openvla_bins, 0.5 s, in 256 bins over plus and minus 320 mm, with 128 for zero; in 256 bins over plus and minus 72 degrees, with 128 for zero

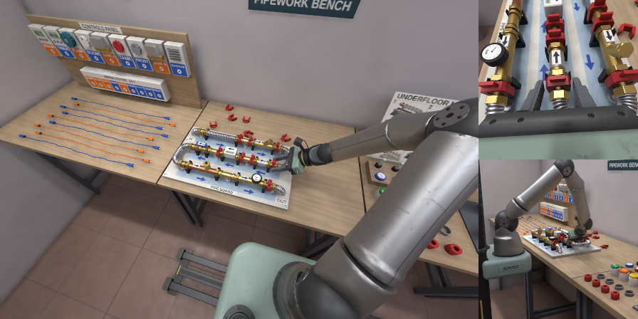R 158 21 783, -74 20 65, 28 -78 56, 48. Base. Camera 708, 0 -59 -81

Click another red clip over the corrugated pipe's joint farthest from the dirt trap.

129 115 115 128 129 125 120 128 128 128
